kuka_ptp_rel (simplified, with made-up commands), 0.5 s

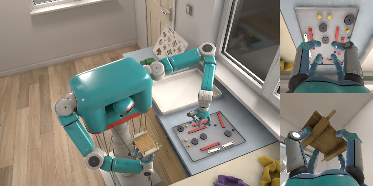R joints 43 1 -65 58 39 104 118, 384 0 303, -1 0 100, 100 0 1, 93, tips 0 -53 123, 39 0 123, 0 53 123, -41 0 124. L joints 64 97 -76 128 -90 70 -97, 331 403 168, 0 0 -100, -80 -60 0, 40, tips 0 27 123, 27 0 123, 0 -27 123, -27 0 123. Torso joints 473. Base. Camera 919 -254 1203, -66 31 -68, 48 88 -6

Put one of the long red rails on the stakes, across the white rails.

R: GRIP(78.4)
L: PTP_REL {A1 -9.64, A2 0.37, A3 -13.00, A4 -1.94, A5 -14.85, A6 -16.99, A7 -1.31}
L: GRIP(40.3)
